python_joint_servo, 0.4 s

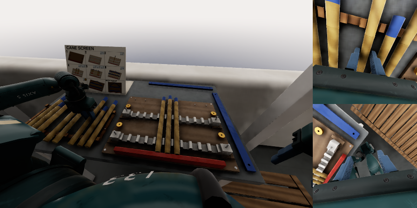R joints 97 70 -78 135 -75 101 91, 304 -250 138, 0 1 -100, -41 -91 -1, 61. L joints 94 100 -101 116 -94 85 31, 304 474 16, -1 0 -100, 25 -97 0, 27. Torso joints 300. Base. Head 22 42. Camera 107 31 423, 69 28 -67, 37 -93 0
right.servo_j([1.697, 1.230, -1.365, 2.363, -1.302, 1.755, 1.592])
right.gripper.move(0.061)
left.servo_j([1.642, 1.750, -1.763, 2.029, -1.635, 1.477, 0.538])
left.gripper.move(0.027)
torso.move(0.300)
base.move(0.000, 0.000, 0.000)
head.move(0.382, 0.732)

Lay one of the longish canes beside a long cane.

left.servo_j([1.642, 1.750, -1.763, 2.029, -1.635, 1.476, 0.537])
left.gripper.move(0.001)
